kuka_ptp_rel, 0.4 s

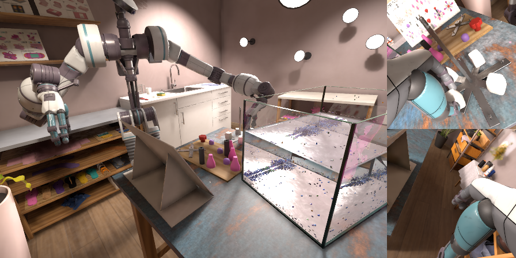R joints -3 44 14 140 38 -87 25, 448 -362 252, 0 0 -100, 100 0 0, 119, tips 21 -14 152, 30 130 154, 6 130 155. L joints 15 62 -10 79 101 -79 -91, 501 581 72, 0 -1 -100, -19 98 -1, 25, tips 21 -36 153, 30 -81 155, 6 -82 155. Torso joints 554. Camera 1261 -199 470, -84 42 -34, 47 88 -7

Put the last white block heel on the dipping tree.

R: PTP_REL {A1 0.00, A2 0.00, A3 0.04, A4 -0.05, A5 0.04, A6 0.04, A7 -0.04}
L: PTP_REL {A1 -0.32, A2 -0.43, A3 -0.08, A4 -0.75, A5 -0.21, A6 0.27, A7 -0.90}
L: GRIP(10.2)
